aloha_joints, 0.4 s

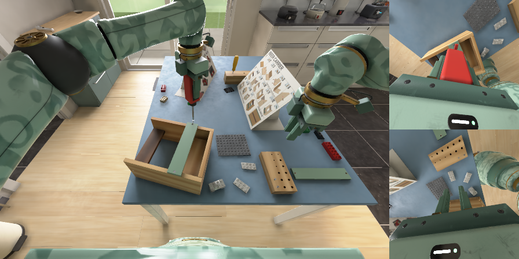R joints 109 63 -102 120 -118 106 -56, 400 -286 293, 0 0 -100, -98 19 0, 22. L joints 101 3 -89 57 132 -114 37, 555 7 330, 1 -2 -100, -82 -57 0, 42. Torso joints 380. Base. Head 0 50. Camera 128 -1 632, 64 0 -77, 0 -100 0
[1.765, 0.053, -1.548, 1.002, 2.305, -1.993, 0.646, 0.38, 1.898, 1.099, -1.782, 2.088, -2.061, 1.848, -0.985, 0.20, 0.380, 0.000, 0.000, 0.000, -0.001, 0.874]

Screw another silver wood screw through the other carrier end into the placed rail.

[1.754, 0.047, -1.554, 0.990, 2.297, -1.995, 0.638, 0.29, 1.898, 1.096, -1.782, 2.084, -2.060, 1.849, -0.987, 0.20, 0.379, 0.000, 0.000, 0.000, -0.002, 0.874]
